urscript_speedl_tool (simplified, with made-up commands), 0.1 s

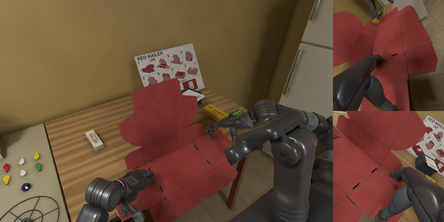R 224 601 633, -20 97 -10, -75 -8 66, 96, tips 15 -13 123, 21 107 124, 4 107 125, -13 108 121, -28 105 102. L -108 652 412, -7 98 17, -59 10 -80, 96, tips 17 30 112, 20 -119 115, 4 -125 114, -13 -123 111, -28 -118 91. Base. Camera 1496, -1 57 82, 100 2 0

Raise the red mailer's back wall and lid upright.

right: speedl(in_tool([0.000, 0.000, 0.000, 0.00, 0.00, 0.00]), a=5)
right: rq_move(0)
right: set_thumb([0.000, 0.000, 0.000])
right: set_index([0.000, 0.000, 0.000])
right: set_middle([0.000, 0.000, 0.000])
right: set_ring([0.000, 0.000, 0.000])
right: set_little([0.000, 0.000, 0.000])
left: speedl(in_tool([0.000, 0.000, 0.000, 0.00, 0.00, 0.00]), a=5)
left: rq_move(0)
left: set_thumb([-0.003, 0.022, -0.016])
left: set_index([0.003, -0.014, -0.002])
left: set_middle([0.000, 0.000, 0.000])
left: set_ring([0.000, 0.000, 0.000])
left: set_little([0.000, 0.000, 0.000])
set_base([0.000, 0.000, 0.00])
